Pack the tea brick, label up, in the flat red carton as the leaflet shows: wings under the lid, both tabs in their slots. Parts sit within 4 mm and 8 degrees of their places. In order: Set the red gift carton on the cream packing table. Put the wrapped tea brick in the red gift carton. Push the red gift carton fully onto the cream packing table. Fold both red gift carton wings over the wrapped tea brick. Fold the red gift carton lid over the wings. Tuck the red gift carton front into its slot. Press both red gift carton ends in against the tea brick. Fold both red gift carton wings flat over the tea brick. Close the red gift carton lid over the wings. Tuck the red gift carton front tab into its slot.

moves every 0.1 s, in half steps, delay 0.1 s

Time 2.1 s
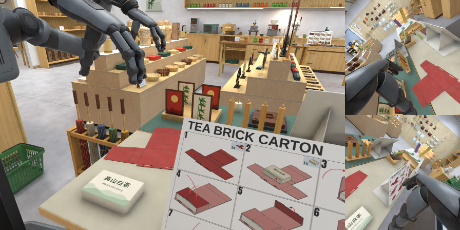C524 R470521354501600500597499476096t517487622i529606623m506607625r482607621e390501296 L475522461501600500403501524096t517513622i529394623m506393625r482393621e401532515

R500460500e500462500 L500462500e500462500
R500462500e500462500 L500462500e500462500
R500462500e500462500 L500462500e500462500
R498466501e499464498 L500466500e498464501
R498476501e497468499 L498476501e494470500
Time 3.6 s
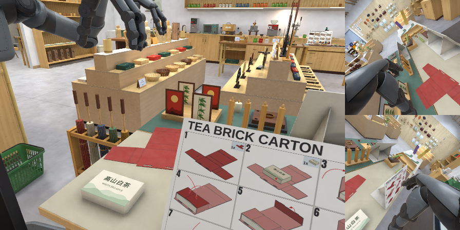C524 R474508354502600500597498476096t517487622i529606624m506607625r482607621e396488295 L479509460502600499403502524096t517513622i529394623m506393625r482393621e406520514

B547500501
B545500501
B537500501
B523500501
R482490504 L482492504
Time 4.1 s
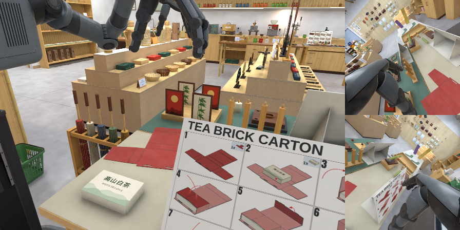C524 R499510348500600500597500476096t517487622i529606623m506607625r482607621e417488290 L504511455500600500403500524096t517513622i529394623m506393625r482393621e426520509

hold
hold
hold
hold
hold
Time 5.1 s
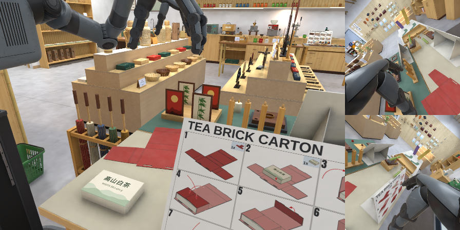C524 R497509349501600500597499476096t517487622i529606623m506607625r482607621e416488290 L501510455501600500403501524096t517513622i529394623m506393625r482393621e426520509

R504504505504500501500
R498508515511500501500
R491510530520500502500e497508497
R487512544531500505500e497514499
R486514555540500506500e498522501
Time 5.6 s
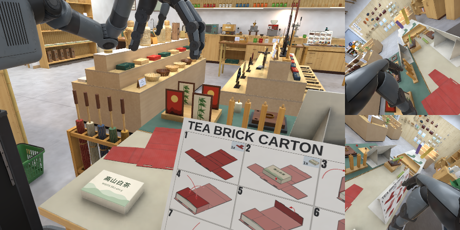C524 R496511355499599515597505476096t517487622i529606623m506607625r482607621e416490290 L501510455501600500403501524096t517513622i529394623m506393625r482393621e426519509

R486512567549502510500e498528501
R482506575559504513500e492528496
R475496581569508518500e491536497
R471480582577514524500e489542497
R473466580585518530500e487546498
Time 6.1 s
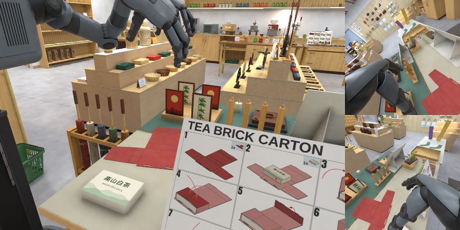C524 R490510378489573567593532481096t517487622i529606623m506607625r482607621e414499289 L501510455501600500403501524096t517513622i529394623m506393625r482393621e426520509

R478448570594522538500e483550499
R488432554601526548500e479552498
R501420531607530561500e477554501
R519416507613534573500e476560503
R538418482619536586500e475562508
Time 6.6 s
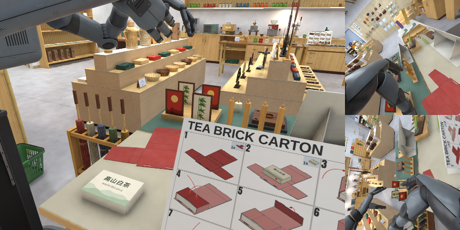C524 R489488392499482598562577515096t517487622i529606623m506607625r482607621e409513290 L501510455501600500403501524096t517513622i529394623m506393625r482393621e426520509

R557432455622536594500e474560512
R564444436620532594500e477554514
R559448429612526584500e483540512
R552456427606522576500e488528510
R549478430596522572500
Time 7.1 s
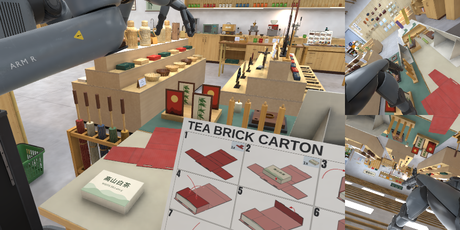C524 R506470373564430531514551585096t517487622i529606623m506607625r482607621e404524292 L501510455501600500403501524096t517513622i529394623m506393625r482393621e426519509

R547512437589520577500
R541548445585516584500e494520508
R530580461578514587500e492520509
R512606484569512592500e495518510
R491618505560510592500e495516510
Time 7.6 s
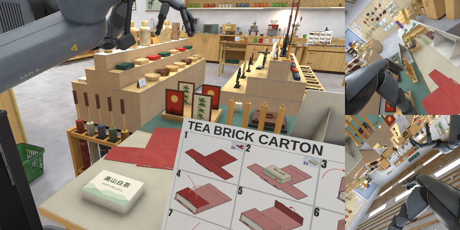C524 R517488358599495484515486598096t517487622i529606623m506607625r482607621e403529294 L501510455501600500403501524096t517513622i529394623m506393625r482393621e426520509

R471624522551506589500e496514508
R450624535543502589500e496512508
R432616543533500586500e498510507
R416604547526498582500e497508505
R407590544518496576500e497508505
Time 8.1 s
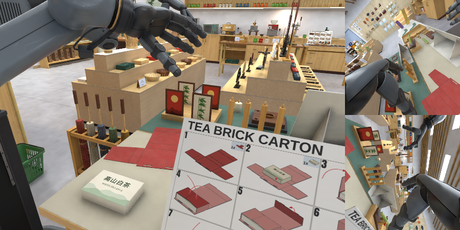C524 R502523368568573494538472588096t517487622i529606623m506607625r482607621e401533296 L501510455501600500403501524096t517513622i529394623m506393625r482393621e426520509

R402576541512494570500e497506505
R405560536505494561500e499506504
R407548529502492554500e500506506
R417536522500492546500e499506504
R427528515498492540500e501504504
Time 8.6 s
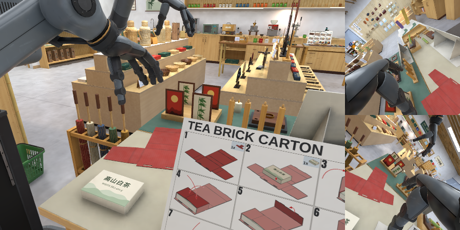C524 R474541378519598501543490589096t517487622i529606623m506607625r482607621e400535298 L501510455501600500403501524096t517513622i529394623m506393625r482393621e426520509

R440520510498494532500
R454512506496494522500
R471506503498496515500
R488502502
hold
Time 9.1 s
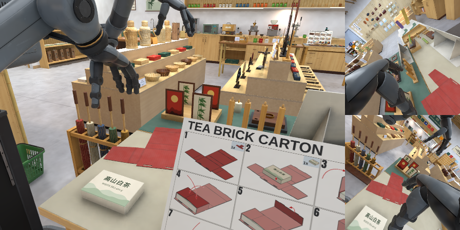C524 R462544380500600500541500591096t517487622i529606623m506607625r482607621e400535298 L501510455501600500403501524096t517513622i529394623m506393625r482393621e426520509

R500500500
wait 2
Ri500501500
Rt500495498i501506497m500503498r500501499
Rt500486494i501513493m500511494r499507496
Rt500480488i502520487m500517489r499511493
Rt500481487i502520485m500516488r498519487
Rt500488490m500511491r499514490
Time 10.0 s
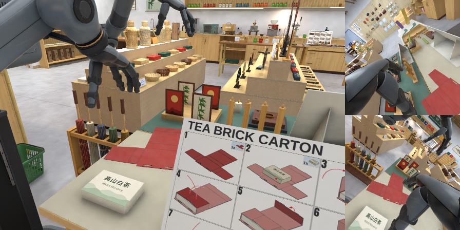C524 R462544380500600500541499591096t517471614i531621616m506621616r481616616e400536298 L501510455501600500403501524096t517513622i529394623m506393625r482393621e426520509

Ri501506493m500508493
Rt500498498r499506495
Ri500501499
hold
R497506499t500503502i499496504m500496504r501494505 L499510496500498500500
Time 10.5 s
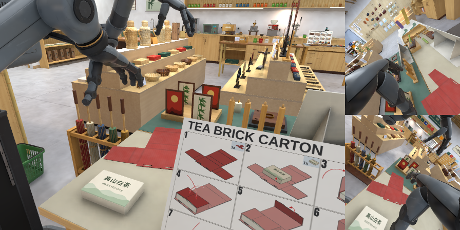C524 R462544380500600500541499591096t517464607i532630606m506631607r480631604e400536298 L501510455501600500403501524096t517513622i529394623m506393625r482393621e426520509

R497522497t500506506i499490508m500490508r501489509 L495534485500492500500
R496538493t500509508i499495504m500496503r501495504 L492560473500486500500
R497550490t500511506i500493504m500496502r500496503 L489578464499484498500
R497556490t500501500i500498502m500497502r500497502 L487588460499482498500
R495556491t500501501i500497503m500496504 L485588461502480499500
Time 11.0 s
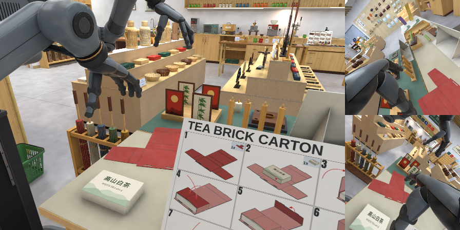C524 R462553378500600500541500591096t517474615i531621613m506624613r480622611e394539297 L500524449501600499401501513096t517513622i529394623m506393625r482393621e421525509

R495556491t500500501i500498502m500497503 L485590461502480499500
R495556491t500510506i500494503m500498501 L487590460499482498500
R495556491498500501500t500497499i500499501m500499501 L487590460499482498500
R495556491t500501501i500498501m500499501e475516506 L488588462499480498500
R497556490t500497498i500498502m500495504r501495503 L488590462499480498500
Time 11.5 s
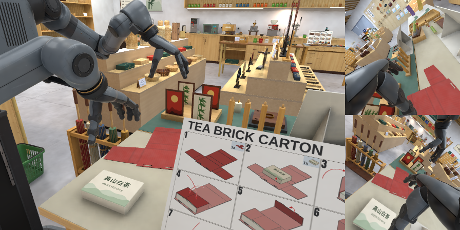C524 R460569375500600499541501591096t517476617i530617616m506620617r481620613e386542297 L496549438502600500400502494096t517513622i529394623m506393625r482393621e419533505

R496556493t500497498i500501499m500500501r500500501 L488590462499482498500
R496556493m500501499r500501499 L488592462500482500500
R496556493 L488592462500484500500
R496558493m500501499r500501499 L489592464499484498500
R496556495 L490592469499484498500e494530466
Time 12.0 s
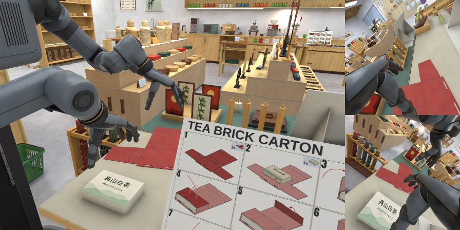C524 R459585373500600499541501591096t517474616i530618616m506619617r481619613e381545298 L493575428503600501403503477096t517513622i529394623m506393625r482393621e417544495

R499556496 L492594475500488500500e493524471
R500558500 L495596483500492500500e490522474
R500554500 L494592489e488518481
R498542501 L497572497499498498500e490512488
R498528501 L498550501
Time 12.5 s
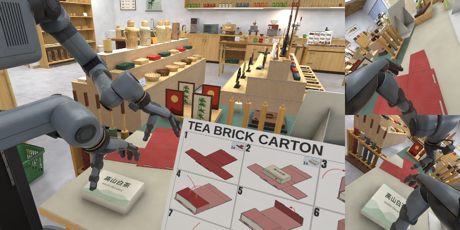C524 R459600373499600499540501591096t517474616i530618615m506620617r481620613e378548300 L492600422503600501405503468096t517513622i529394623m506393625r482393621e414550489

R500512500 L500524500
R500502500
R500500500
hold
hold
R497512499502500499500 L501514502501500502500
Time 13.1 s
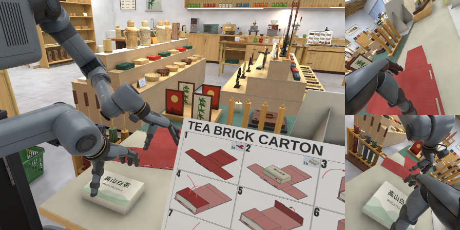C524 R459603373500600499541501591096t517474616i530618615m506620617r481620613e378548301 L492605423504600501405504468096t517513622i529394623m506393625r482393621e414550488

R497524497 L503528503501498502500
R497534497 L503534501
R499538498 L502536499
R500530500 L500530500
R500516500 L500520500
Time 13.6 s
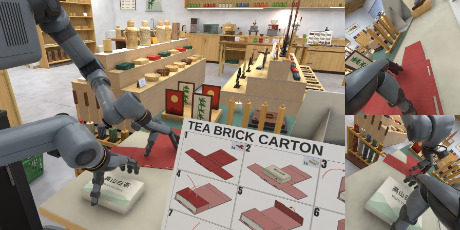C524 R459611372500600500541500591096t517474616i530618615m506620617r481620613e377549302 L493613423503600501406503467096t517513622i529394623m506393625r482393621e413552486

R500506500
L498506501
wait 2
R500500500t500505501i500497502m500495503r501495503
hold
Rt500505502i500497503m500495504r500496503
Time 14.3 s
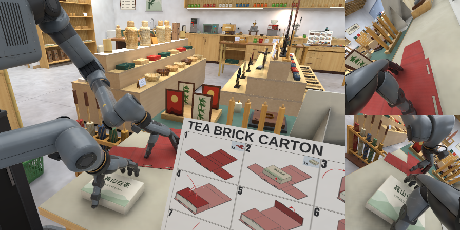C524 R458612372500600500541500591096t517477617i530617616m506617619r481617615e377550303 L493614423503600501406503467096t517513622i529394623m506393624r482393621e413552486

Rt500505503i500497502m500496503r500496503
Ri500496503m500495503r500496503
Rt500501501i499495503m500494503r501495503
Rt500498499i499495503m500494502r501495503
Ri499494503m500495501r501494502
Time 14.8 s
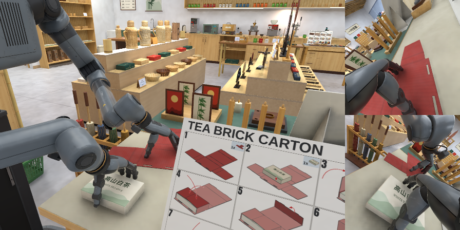C524 R458612372500600500541500591096t517482619i530611621m506609624r482610619e377550303 L493614423503600501406503467096t517513622i529394623m506393624r482393621e413552486

Rt500503502i499495503m500495501r501494501
Rt500506503i499495502m500494500r500495500
Rt500507503i500499500m500494500r500495500 Lt501499500
Rt500503501i500501500m500495500r500495500
Rm500494500r500495500
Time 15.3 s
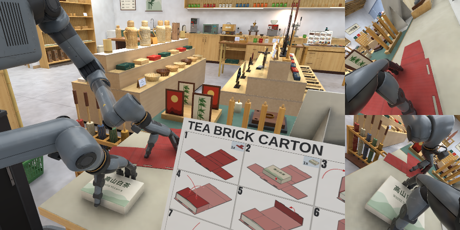C524 R459612372500600500541500591096t517483620i529606623m506600624r483601621e377550303 L493614423503600501406503467096t517513622i529394623m506393624r482393621e413552486

Rt500510503i500494502m500497500r500499500 Lm500500501
Rt500526506i499485505m500492501r500496501
Rt500541505i498477505m500488501r500493501
Rt501545503i498477504m500486500
Rt501544503i499478504m500485500 L500506500499500503500
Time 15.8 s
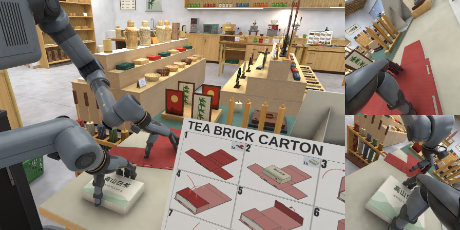C524 R458611372500600500541500591096t517487622i529603625m506600625r483600621e377549302 L492614423503600501406504467096t517513621i529394623m506393625r482393621e413552486

Ri499478504r500492501
Ri499479504
Ri499479504
Lt501498500
hold
Lt501497500m500501500
Lt501497501
Lt501496501
hold
L501506502
R503498501 L495506506501504502500t500496501m500502500
R503490501 L487506511501508502500
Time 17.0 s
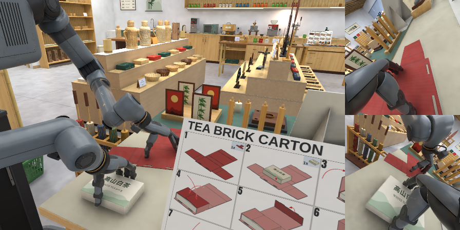C524 R458611372500600500541500591096t517487622i529603624m506600625r483600621e377549302 L492614423503600501406503467096t518510622i529394623m506392624r482393621e413552486

R503478501 L475506520500514500500
R501468502 L465508530500520500500e480474550
R499464503 L462508531500528500500
R501462502 L462508531502534499500t497499500
R503468501 L468508525502534499500
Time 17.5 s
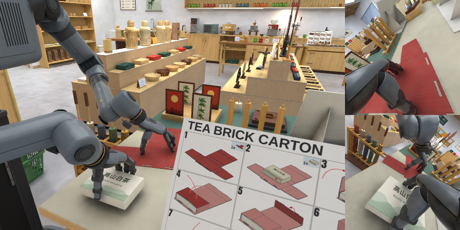C524 R458605372500600500541500591096t517488622i529603624m506600625r483601621e377548300 L485614428503600500401503485096t519508622i529394623m506393624r482393621e408545499

R502476499t502542503i499479504m500484500r500491501 L476506518501530502500t497499500
R500486500 L487506511501518502500
hold
L495506504500502500500m500502501
hold
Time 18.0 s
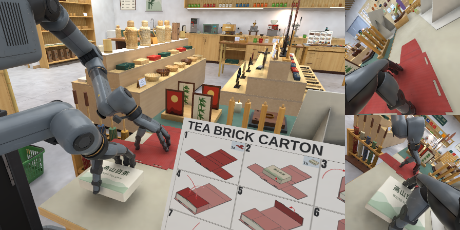C524 R458601372500600500541500591096t517487622i529603624m506600625r483600621e377547300 L482613431502600500400502502096t517507622i529394623m506393624r482393621e407540504

L497508503
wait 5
Lt499499500
hold
hold
Lm500501501
Rt502541503i499479504r500490502
Ri499479504r500490502
Ri499479504r500491502
Ri499479504r500492501 Lm500501500
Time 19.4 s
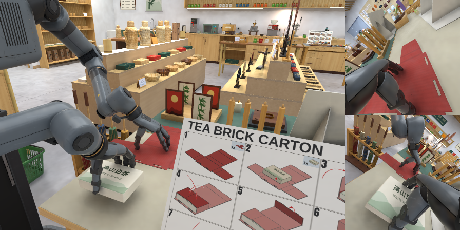C524 R458601372500600500541500591096t517487622i529603624m506600625r483600621e377547300 L482613431503600500400503503096t517507622i529394623m506393625r482393621e407540504

Rt501541503i499479504r500492501 Lt500500501
Ri499479504r500492501
Ri499479504r500492501
Ri499480504r500492501
Ri499480504r500492501 Lt500500499
Ri499480504r500492501 Lt500501499
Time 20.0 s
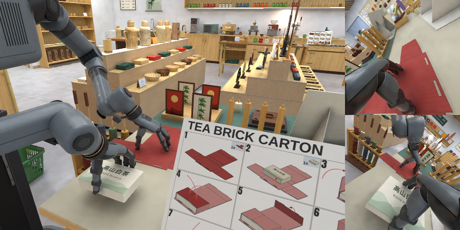C524 R458601372500600500541500591096t517488622i529603624m506600625r483600621e377547300 L482613431503600500400503503096t518507623i529394623m506393625r482393621e407540504

Ri499479504r500492501
Ri499479504r500492501
Rt500541503i500479504r500492501
Ri500480504r500492501
Ri500480504r500492501
Ri500480504r500491501
Ri500480504r500491501
Ri500480504r500491501
Ri500480504r500491501
Ri500480504r500491501
Ri500480504r500491502 Lm500500499
Rt501540504i500480504r500491502
Ri500480504r500491502
Ri500480504r500492501 Lm500500501
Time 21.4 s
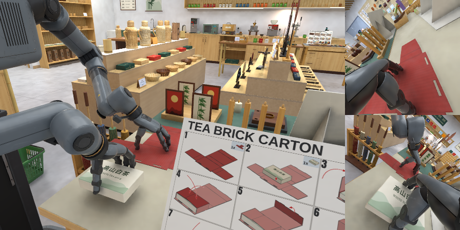C524 R458601372500600500541500591096t517487622i529603624m506600625r483601622e377547300 L482613431502600500400502503096t518508622i529394623m506393624r482393621e407540504

Ri500480504r500492501
Rt502541504i500480504r500492501
Ri500480504r500492501
Ri500480504r500492501
Ri500480504r499492501
Ri500480504r499492501
Ri500480504r499492501
Ri500480504r499492501
Ri500480504r499492501
Ri500480504r499492501
Rt502540504i500480504r499492501
Ri500480504m499484500r499492501
Ri500480504m499484500r499492501
Ri500480504m499484500r499492501
Rt501540504i500480504m499484500r499492501
Ri500481504m499484500r499492501
Ri500481504m499484500r499492501
Ri500480504m499484500r499492501
Ri500480504m499484500r499492501 Lm500499500
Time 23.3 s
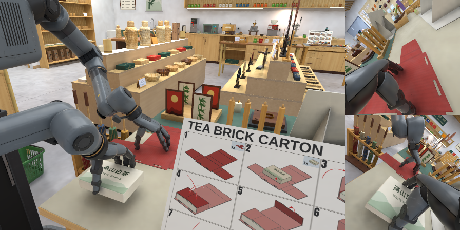C524 R458601372500600500541500591096t517487622i529603624m506600625r483600621e377547300 L482613431503600500400503503096t518507622i529394623m506393625r482393621e407540504

Ri500480504m499484500r499492501
Ri500481504m499484500r499492501
Ri500481504m499484500r499492501
Ri500481504m499484500r499492501
Ri500481504m499484500r499492501
Ri500481504m499484500r499492501
Ri500481504m499484500r499492501
Rt500540504i500481504m499484500r499492501
R502498499500502500500i500481504m499484500r499492501 L497508503500502500500
R504498501500510500500i500481504m499484500r499492501 L495510506500506500500
R505496503500516500500i500481504m499484500r499491501 L493510511500512500500
R504496505500522500500i500481504m499484500r499491501 L490512516500520500500t498500500
R506498505500524500500t501540504i500481504m499484500r499491501 L489512518500524500500
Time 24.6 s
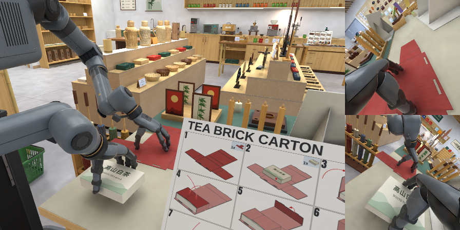C524 R459601372500600500551500586096t517487622i529603624m506600625r483600621e375549301 L481613432503600499401503511096t520508622i529394623m506392625r482393621e407537506

R506498505500524500500i501481504m499484500r499491501 L490512522502528499500t496500500
R506498505500526500500i501481504m499484500r499491501 L491512524502530499500t495500500
R508498504497526499500i501481504m499484500r499491501 L490512522500532500500m500501500
R508498506497524499500i501481504m499484500r499491501 L492512521500532500500t495500499
R506498506500524500500i501481504m499484500r499491501 L493512519502530499500t495500499
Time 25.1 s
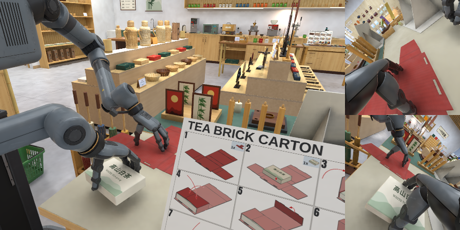C524 R461601373500600500570500572096t517487622i529603624m506600625r483600621e370554307 L480613436502600499407503537096t519508622i529394623m506392624r482393621e409528513

R506496505500524500500i501481504m499484500r499491502 L498512515502532499500
R508498504500524500500i501481504m499484500r499491502 L503512510500532500500t495499500
R508498504500526500500i501481504m499484500r499491501 L508512504500532500500t495499500m500501501
R508498504500526500500i501481504m499484500r499492501 L509512501501532502500
R509498503498524501500t502540504i501481504m499484500r499492501 L509512501501532502500
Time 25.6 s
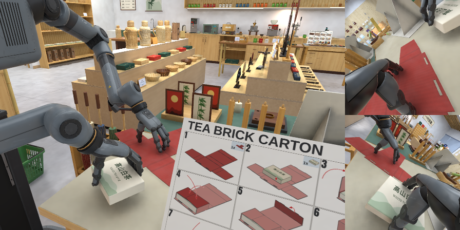C524 R462601374500600501585499553096t517487622i529603624m506600625r483600622e366558315 L481613437503600499421503562096t515509622i529394623m506395624r482393621e415520514

R508500504498524501500i501481504m499484500r499492501 L506512498499532503500
R507498502500524500500i501481504m499484500r499492501 L508512498501532502500t499499500m500497500
R508498504500524500500i501481504m499484500r499492501 L507514496501532502500
R509498501500526500500i501481504m499484500r499492501 L508514498501534504500m500495500
R508498504500526500500i501481504m499484500r499492501 L506514498501534504500t498499500m500495500
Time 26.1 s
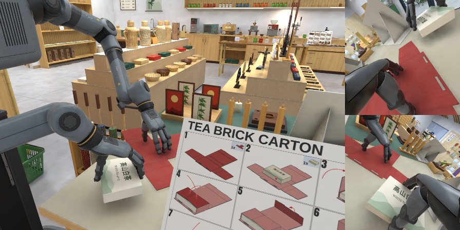C524 R464601375500600500595500531096t517487622i529603624m506600625r483600622e363561324 L483613435503600498442503581096t517508622i529394623m506396625r482393621e426512512

R508498504498524501500i501481504m499484500r499492501 L506514498501532502500m500495500
R508498504498524501500i501481504m499484500r499492501 L505514496501532502500t499500500m500495500
R508500504500522500500i501481504m499484500r499492501 L505512494501530504500
R507498502500518500500i501481504m499484500r499492501 L503512497503526503500
R504498501500514500500i501481504m499484500r499492501 L502512499503518503500
